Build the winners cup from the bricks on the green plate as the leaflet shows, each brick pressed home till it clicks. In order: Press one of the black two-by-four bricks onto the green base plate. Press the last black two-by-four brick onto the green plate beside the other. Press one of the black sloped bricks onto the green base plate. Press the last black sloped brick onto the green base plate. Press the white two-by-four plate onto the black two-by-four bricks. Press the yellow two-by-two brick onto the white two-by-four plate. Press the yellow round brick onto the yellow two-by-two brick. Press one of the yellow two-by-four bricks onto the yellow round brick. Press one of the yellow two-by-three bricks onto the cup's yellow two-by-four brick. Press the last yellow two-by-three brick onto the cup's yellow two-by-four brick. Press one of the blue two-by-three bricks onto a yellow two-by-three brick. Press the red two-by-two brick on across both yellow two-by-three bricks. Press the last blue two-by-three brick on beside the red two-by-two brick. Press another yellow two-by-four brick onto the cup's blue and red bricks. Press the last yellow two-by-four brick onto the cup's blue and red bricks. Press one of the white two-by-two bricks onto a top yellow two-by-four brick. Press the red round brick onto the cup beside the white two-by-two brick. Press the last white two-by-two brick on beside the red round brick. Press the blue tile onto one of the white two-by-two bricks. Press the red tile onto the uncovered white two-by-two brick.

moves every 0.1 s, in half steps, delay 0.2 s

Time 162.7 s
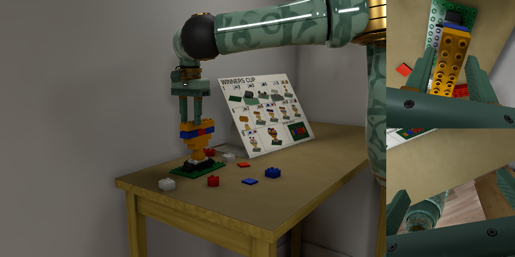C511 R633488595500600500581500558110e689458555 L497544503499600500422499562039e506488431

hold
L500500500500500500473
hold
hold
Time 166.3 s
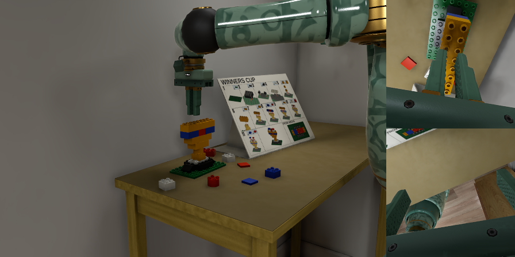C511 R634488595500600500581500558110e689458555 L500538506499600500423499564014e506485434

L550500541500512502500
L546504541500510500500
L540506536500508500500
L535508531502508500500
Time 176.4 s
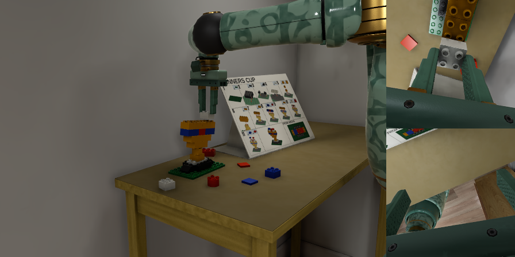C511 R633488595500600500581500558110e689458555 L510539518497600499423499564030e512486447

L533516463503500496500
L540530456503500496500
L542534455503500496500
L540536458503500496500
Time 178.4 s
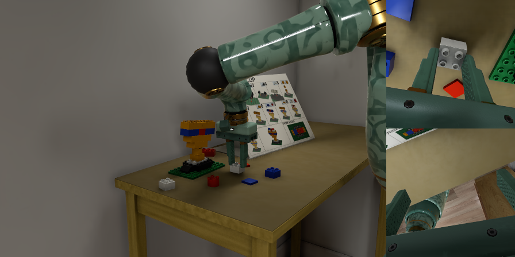C511 R633488595500600500581500558110e689458555 L531576497505600507423499564030e508505426

hold
L500500498
L500502498
L500504498
L500506500
L500506500
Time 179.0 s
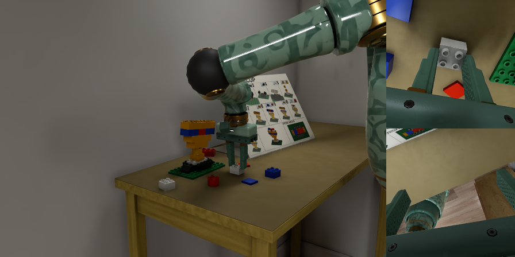C511 R633488595500600500581500558110e689458555 L530577497504600507423499564030e509505426

L500500500
hold
hold
hold
hold
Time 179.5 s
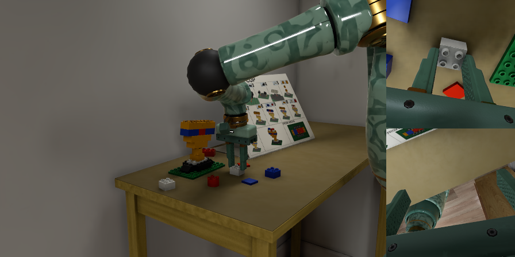C511 R633488595500600500581500558110e689458555 L530578497505600507423499564030e509506426

hold
L500500498500500500531
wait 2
L502498500
hold
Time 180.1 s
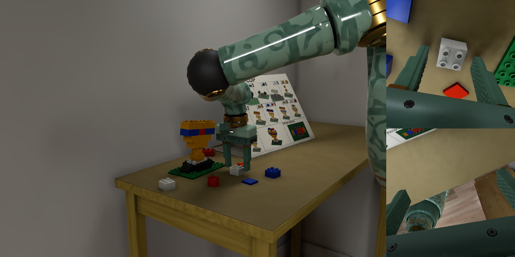C511 R633488595500600500581500558110e689458555 L530578497505600507423499564061e509506426

L500490498498500502500
L499478496495500505500
L498472498493500507500
L498470498490500508500
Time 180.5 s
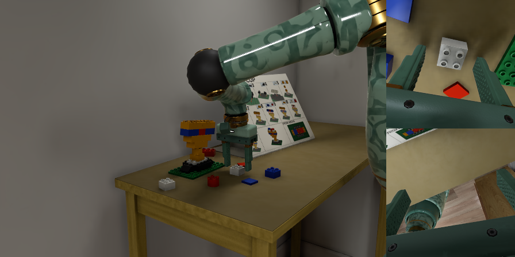C511 R633488595500600500581500558110e689458555 L530577497504600506423499564061e509505426

L498480498493500507500
L500492498
L500498498
hold
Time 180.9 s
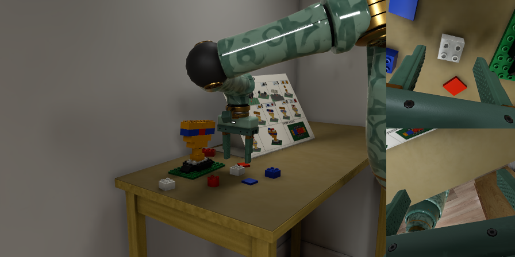C511 R633488595500600500581500558110e689458555 L530572497499600501423499564061e508502429

L500498500
L500488500
L500470500
L500452498
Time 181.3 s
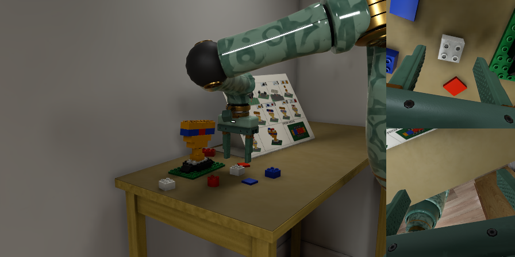C511 R633488595500600500581500558110e689458555 L530571497499600500423499564061e508502430

L500438498498500500460
L498438500498500500460
L496444501500500500465
L494448501
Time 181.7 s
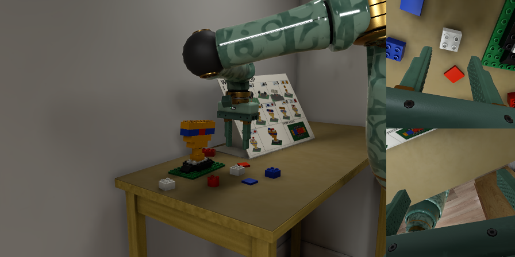C511 R633488595500600500581500558110e689458555 L530560497499600500423499564031e507496429

L492450501
L487454502
L485458503
L481462505
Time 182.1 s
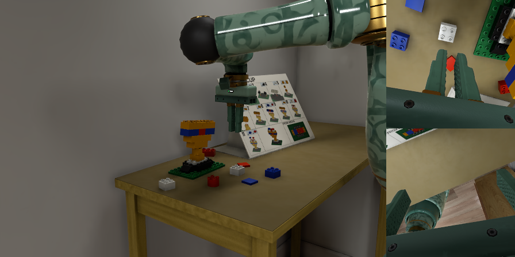C511 R633488595500600500581500558110e689458555 L528549497499600501423499564011e505490429

L477466504
L471470505
L466474506500498500500
L464480508
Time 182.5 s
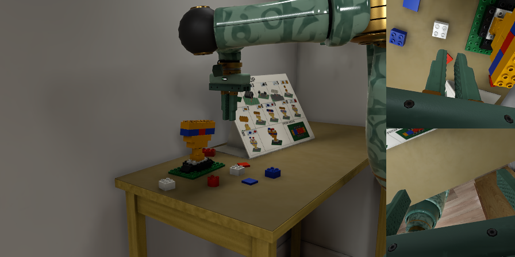C511 R633488595500600500581500558110e689458555 L524541498499600501423499564011e505485428

L462486508
L454490510
L441494512
L435498513
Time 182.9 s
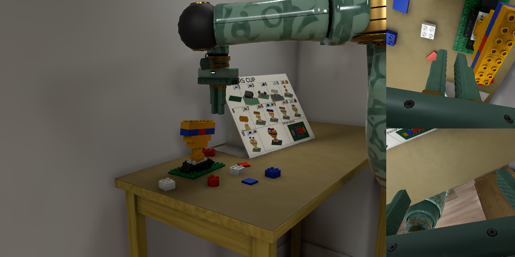C511 R633488595500600500581500558110e689458555 L515537500499600500422499563011e505483428

L436500515
L449506513
L464514508
L479516502
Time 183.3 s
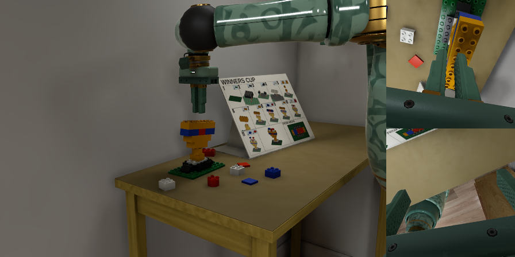C511 R633488595500600500581500558110e689458555 L502537503500600500422500563011e505484430

L494514501
L500508500500500500500
hold
hold
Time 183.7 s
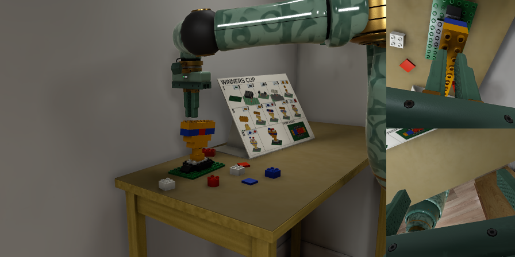C511 R633488595500600500581500558110e689458555 L498541504499600500422499563011e506486432

hold
L502504498
L502508498
L500510500
L498508498
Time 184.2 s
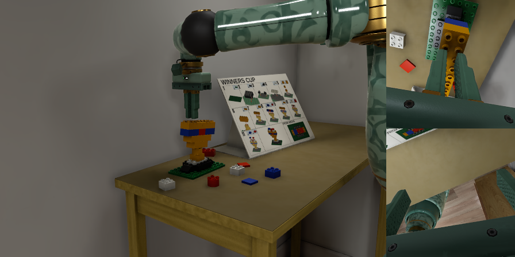C511 R633488595500600500581500558110e689458555 L498541504500600500422500563011e506486432

L497506493
L495506491
L495506491
L495508491
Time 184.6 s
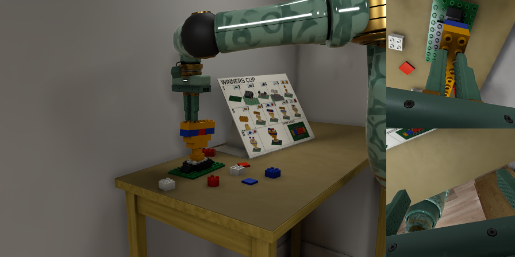C511 R633488595500600500581500558110e689458555 L497543503499600500422499563011e506487431

L495508491500500500500
L497508493
L499508496
L500510498
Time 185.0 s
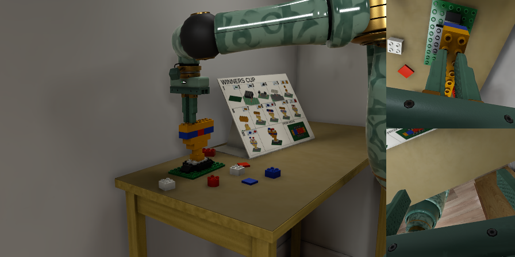C511 R633488595500600500581500558110e689458555 L496544501499600500422499563011e506488430

L500512498
L500500500500500500500
hold
hold
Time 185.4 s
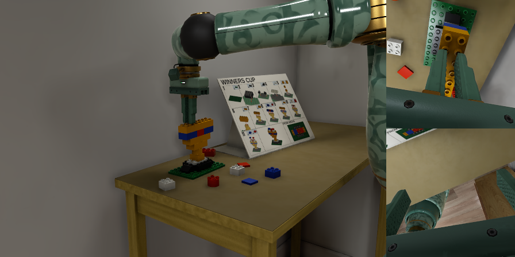C511 R634488595500600500581500558110e689458555 L496544501499600501422499563011e505488429

hold
hold
hold
L502500498498500500500
L502498498
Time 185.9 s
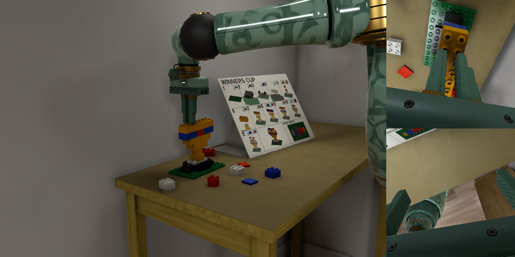C511 R633488595500600500581500558110e689458555 L496544501499600501422499563011e505488429

L502490498
L502482500
L510482512
L518492524
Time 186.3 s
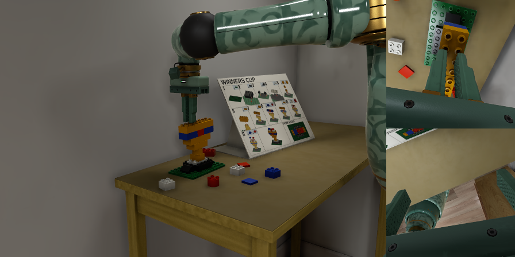C511 R633488595500600500581500558110e689458555 L496543501499600500422499563011e505488430

L523502528
L524508527
L514506515
L506504503
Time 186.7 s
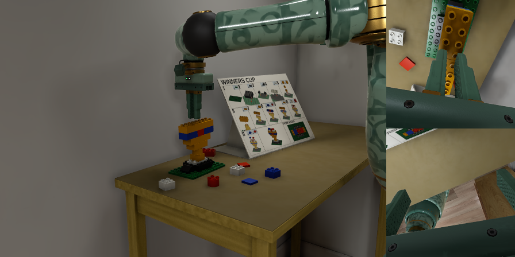C511 R633488595500600500581500558110e689458555 L500542506499600500422500563011e507487434

L500504498
L500506498
L500506500
L500506500
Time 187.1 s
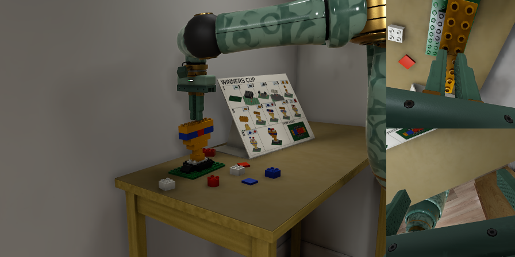C511 R633488595500600500581500558110e689458555 L501543507499600500422499563011e507488436

L500508498498500500500
L500512498
L498514498
L499518496
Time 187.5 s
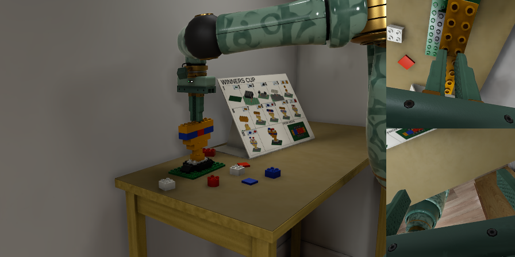C511 R634488595500600500581500558110e689458555 L501544508499600500422500563011e507488436

L497520493
L497522493496500499500
L497526493
L497528493
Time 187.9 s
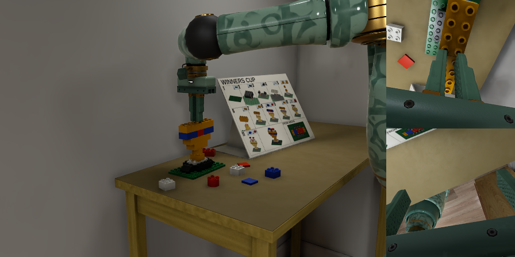C511 R634488595500600500581500558110e689458555 L501544508499600500422499563011e507488436

L495530491
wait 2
L499514494
L503500496498500502500
L505488497
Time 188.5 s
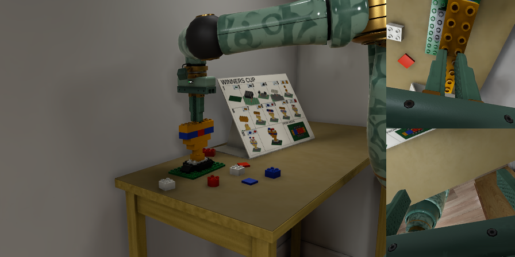C511 R634488595500600500581500558110e689458555 L501544508500600500422499563011e508489436

L511476496
L526476490
L537486484500500500540
L549492478
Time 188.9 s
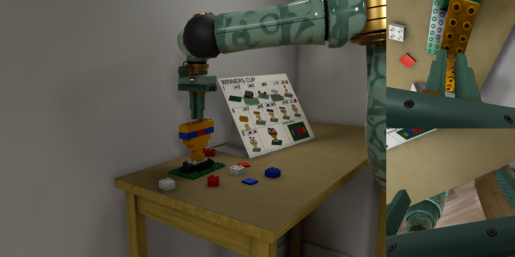C511 R633488595500600500581500558110e689458555 L502542508499600500422499563011e507487436

L559496476
L557500477
L548502482
L539508485
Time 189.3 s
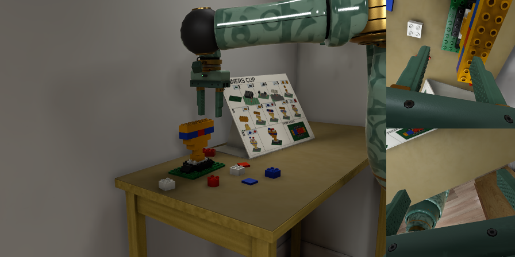C511 R633488595500600500581500558110e689458555 L513540504499600500422499563051e506485432

L535514486
L533520486
L531524487
L524530490500502500500
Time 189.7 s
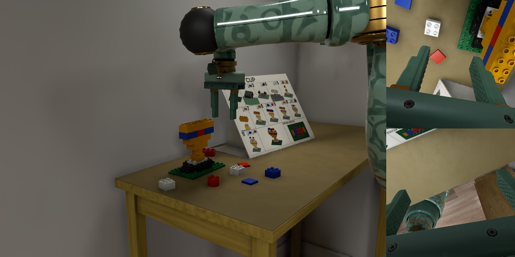C511 R633488595500600500581500558110e689458555 L522541500499600500422499563051e505486430

L522536492
L517540493
L515542495
L511546496
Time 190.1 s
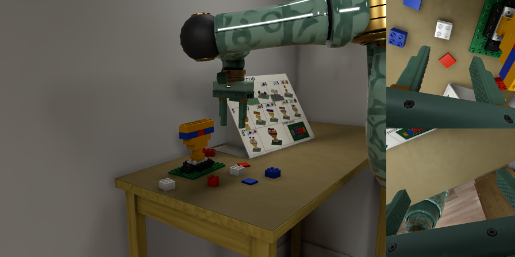C511 R633488595500600500581500558110e689458555 L528548498499600500422499563051e506489430

L507552495
L505558497
L504560499
L502554498
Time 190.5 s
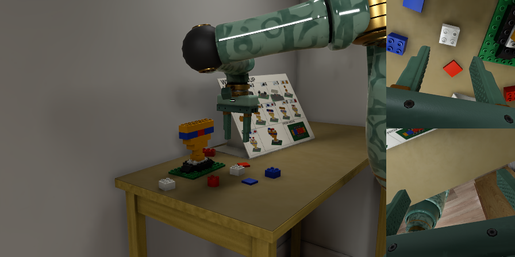C511 R633488595500600500581500558110e689458555 L530559497499600500423499563051e507495430

L500544498500502500500
L500528498
L500516500
L500508500
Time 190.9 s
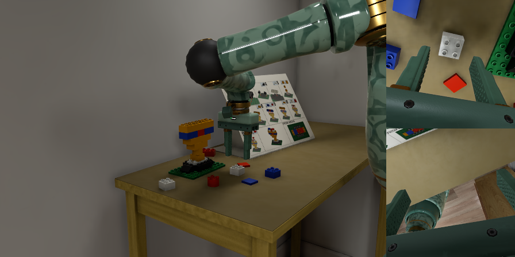C511 R633488595500600500581500558110e689458555 L530571497499600499423500564051e508501430

hold
hold
hold
L500508500502498500500
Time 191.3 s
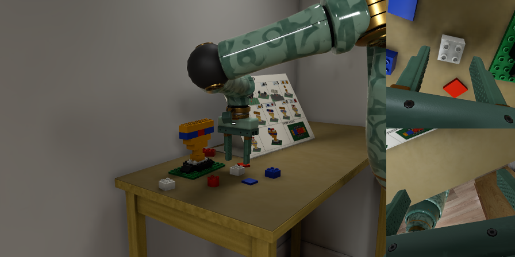C511 R633488595500600500581500558110e689458555 L530573497499600499423500564051e509503430

L500518500
L500526500
L500528500
L502522500
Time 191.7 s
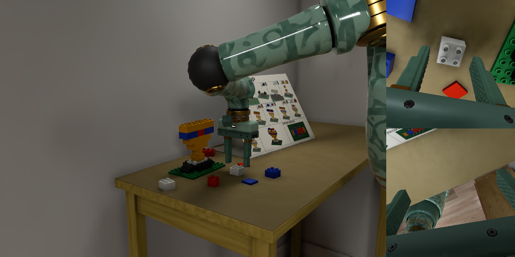C511 R633488595500600500581500558110e689458555 L530576497499600500422499563051e509504430

L502512500
L500504498
hold
hold
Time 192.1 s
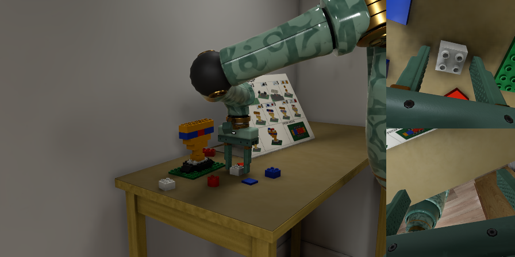C511 R633488595500600500581500558110e689458555 L530580497499600500423499563051e510507431

L500500500500500500460
L500500500500500500460
L502500500500500498460
L500498498500500500490
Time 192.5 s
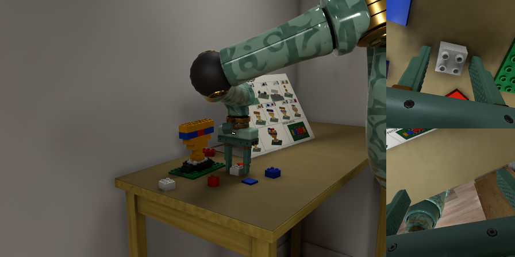C511 R633488595500600500581500558110e689458555 L530580497499600500423499563034e510507431

L500496498500500500490
L500482500500500500490
L500464500
L500444500
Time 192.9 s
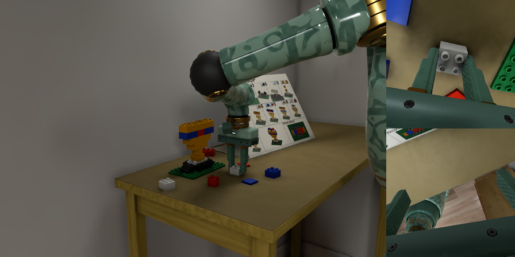C511 R633488595500600500581500558110e689458555 L530580497499600500423499563030e510507430

L500432500
L498430500
L496436501
L493442505
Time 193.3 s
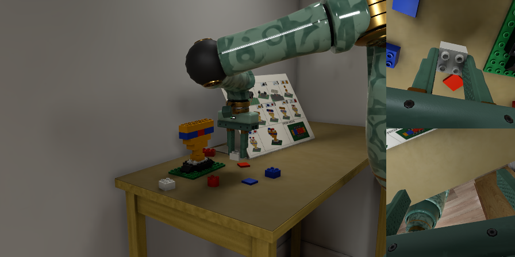C511 R633488595500600500581500558110e689458555 L530567497499600501422499563030e508501430

L491444506
L486448508
L484452509
L484458511500498500500
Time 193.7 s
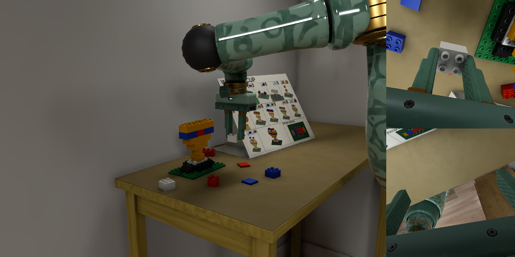C511 R633488595500600500581500558110e689458555 L528554499499600500423499563030e506494430

L481462513
L479466515
L477470514
L475474518
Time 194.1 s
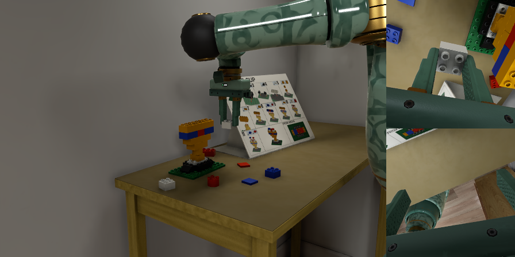C511 R633488595500600500581500558110e689458555 L524545501499600500422499563030e506488431

L472476521
L463476526
L454476532
L451476534
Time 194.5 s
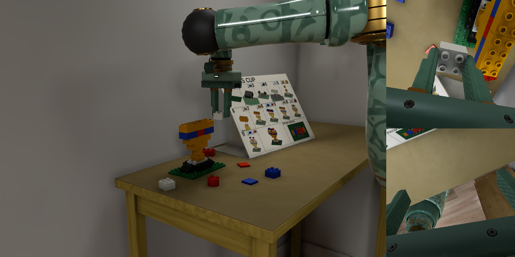C511 R633488595500600500581500558110e689458555 L518540506500600500422500563030e506485434

L456482531
L466496522
L479508515502500502500
L488514508
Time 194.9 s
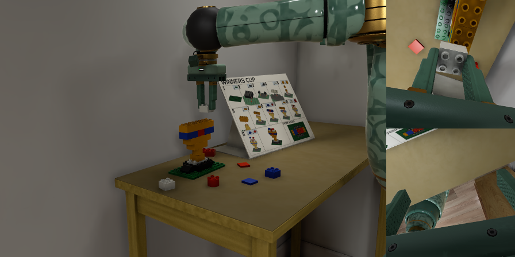C511 R633488595500600500581500558110e689458555 L508536512500600500422500563030e508484440

L498512502
L500508500
hold
hold
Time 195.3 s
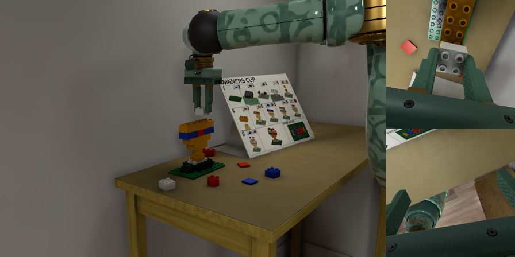C511 R633488595500600500581500558110e689458555 L506538514499600501422499563030e509485442

L502498498
hold
L502502498
L504508499498498502500
L504514499
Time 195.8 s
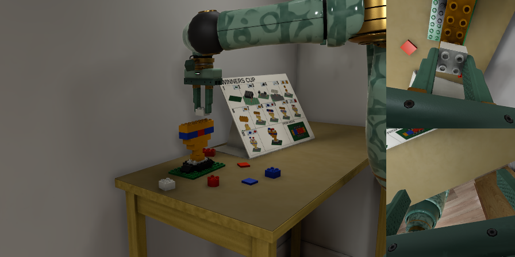C511 R633488595500600500581500558110e689458555 L506539514499600501422499563030e509485441

L502516500
L500514500
L498510498
L499510496
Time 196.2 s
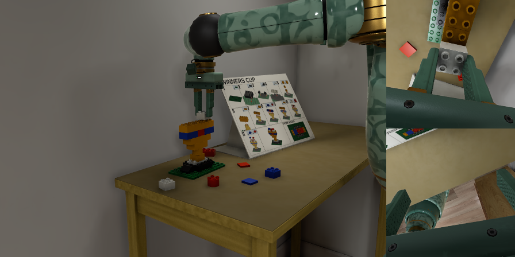C511 R633488595500600500581500558110e689458555 L507542514498600499422499562030e510487442

L497512495
L495516493
L495520493
L493522493496498499500
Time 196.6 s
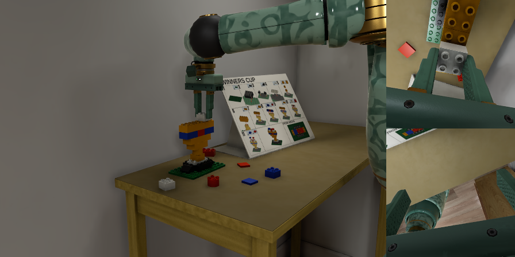C511 R634488595500600500581500558110e689458555 L507543514498600500422498562030e510488442

L493522493
hold
L494524491496500501500
hold
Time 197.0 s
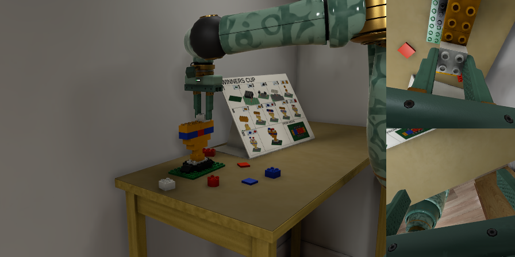C511 R634488595500600500581500558110e689458555 L506543514499600500422499562030e510488442

hold
L497512495498500502500
L500502498500500502513
L500498498
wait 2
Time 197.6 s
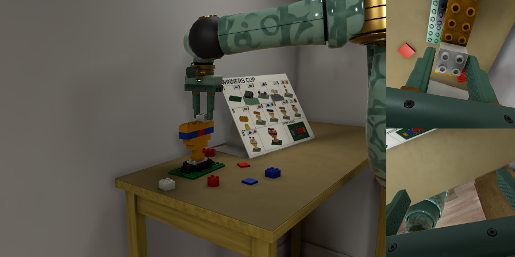C511 R633488595500600500581500558110e689458555 L506544514498600500421499562043e510488442

L502496500
L500482500
L501468496
L502464488500506500500
